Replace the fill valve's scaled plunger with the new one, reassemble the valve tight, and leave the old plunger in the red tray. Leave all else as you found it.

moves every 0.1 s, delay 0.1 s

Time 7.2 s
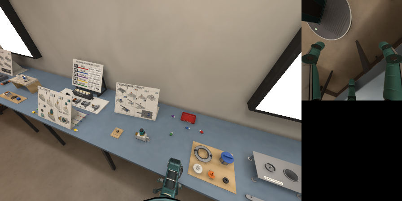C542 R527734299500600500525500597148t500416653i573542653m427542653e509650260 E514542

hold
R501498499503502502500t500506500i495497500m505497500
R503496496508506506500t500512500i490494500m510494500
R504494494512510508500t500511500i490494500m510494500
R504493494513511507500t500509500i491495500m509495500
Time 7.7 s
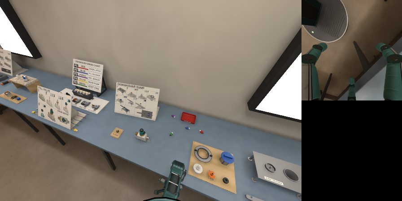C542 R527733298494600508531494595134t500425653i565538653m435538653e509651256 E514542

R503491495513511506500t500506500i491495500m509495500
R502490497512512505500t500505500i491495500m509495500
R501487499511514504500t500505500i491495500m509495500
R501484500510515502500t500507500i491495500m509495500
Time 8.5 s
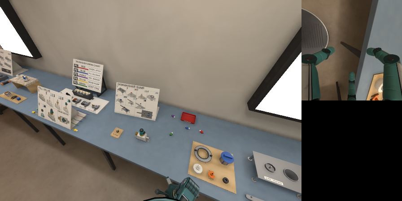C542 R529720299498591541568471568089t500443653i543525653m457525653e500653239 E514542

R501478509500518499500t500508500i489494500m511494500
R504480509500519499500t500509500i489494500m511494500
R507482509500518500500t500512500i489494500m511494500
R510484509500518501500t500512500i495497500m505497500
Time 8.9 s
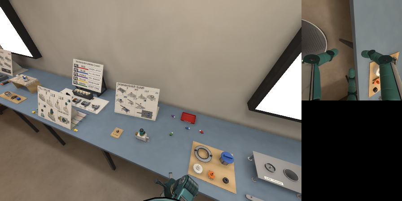C542 R530711302511591540584470546062t500453653i531518653m469518653e497652236 E514542

R510487509500515501500t500513500i495497500m505497500
R509492507501511501500t500510499i498499499m502499499
R507495504501507500500t500509497i486492495m514492495
Rt500503500i498499500m502499500
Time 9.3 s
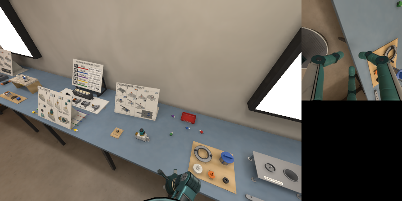C542 R534706305518591537592471528043t500468652i525514652m475514652e499652237 E514542

Rt500505499i495497498m505497498
Rt500514495i486492493m514492493
Rt500501500i504502501m496502501
Rt500496502 B500500503
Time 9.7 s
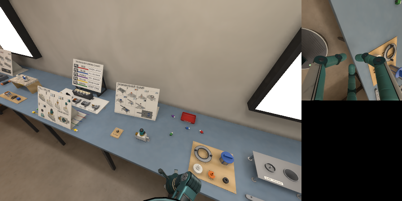C542 R535706306518591537592471527018t500479649i513508648m487508648e499652238 E514542

B500500510
B500500520
B500500531
R499500501 B500500540
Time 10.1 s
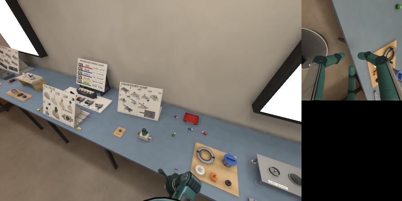C542 R535706305518591537592471527038t500472652i524514652m476514652e499652238 E514542

B500500549
B500500556
B500500563
B500500569
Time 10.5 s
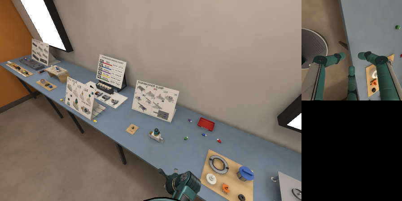C542 R534706306518591537592471527039t500472652i524514652m476514652e499652238 E514542

B500500574
R499500500 B500500577
B500500579
B500500580
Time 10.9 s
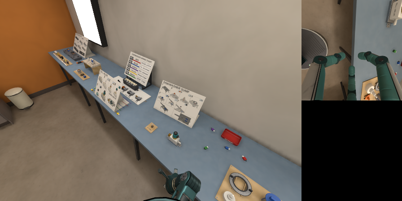C542 R534706306518591537592471527039t500472652i524514652m476514652e499652238 E514542

B500500580
B500500579
B500500575
B500500571
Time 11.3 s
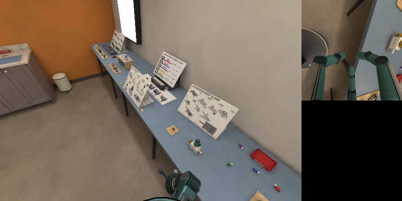C542 R534706306518591537592471527039t500472652i524514652m476514652e499652237 E514542

B500500565
B500500559
B500500551
B500500543
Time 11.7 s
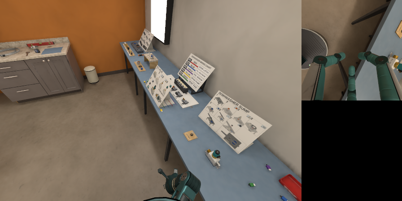C542 R534706306518591537592471527039t500472652i524514652m476514652e499652237 E514542

R501500500 B500500534
B500500524
B500500514
R501500499
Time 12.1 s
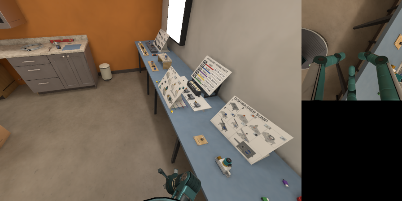C542 R535706306518591537592471527039t500472652i524514652m476514652e499652238 E514542

hold
hold
hold
B500500500 E496501
E479504
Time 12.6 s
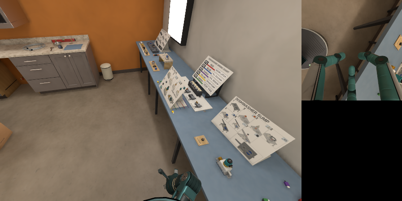C542 R535706305518591537592471527039t500472652i524514652m476514652e499652238 E514542

E450510
E416517
E386523
E366527
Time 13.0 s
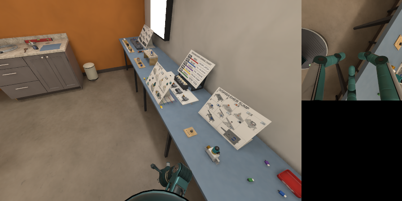C544 R521705311512591540586471542039t500472652i524514652m476514652e497652238 E504544

E357528
E361527
E378524
E407519
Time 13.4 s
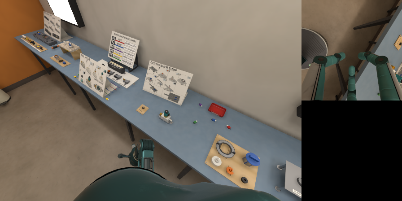C551 R472703311487591540548471583039t500472652i524514652m476514652e493649237 E470551

E443512
hold
hold
hold
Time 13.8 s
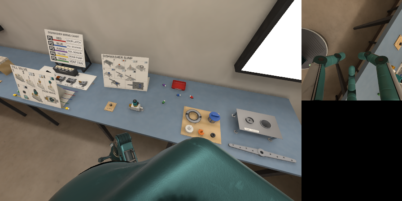C554 R448702299475591533519471594039t500472652i524514652m476514652e492648236 E452554

hold
hold
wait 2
B506500500
B518500500
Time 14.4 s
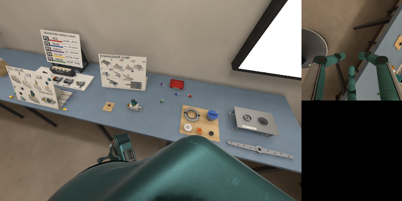C555 R447702299475591533518471594039t500472652i524514652m476514652e492648236 E451554

B533500501
B545500501
B553500501
B559500500
